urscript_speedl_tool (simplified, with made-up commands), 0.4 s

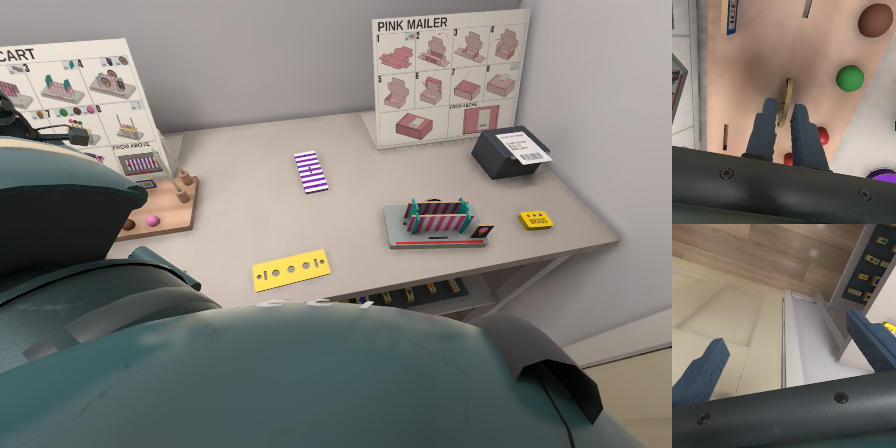R 442 137 14, 0 100 0, -67 0 74, 110. L -536 423 385, 0 100 0, 20 0 -98, 15. Base. Head 31 53. Camera 1280, 0 80 61, 100 0 0

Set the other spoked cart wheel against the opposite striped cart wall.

right: speedl(in_tool([0.000, 0.000, 0.000, 0.00, 0.00, 0.00]), a=5)
right: rq_move(0)
left: speedl(in_tool([0.000, 0.002, 0.001, 0.00, 0.00, 0.00]), a=5)
left: rq_move(253)
set_base([0.000, 0.000, 0.000])
set_head([0.00, 0.00])
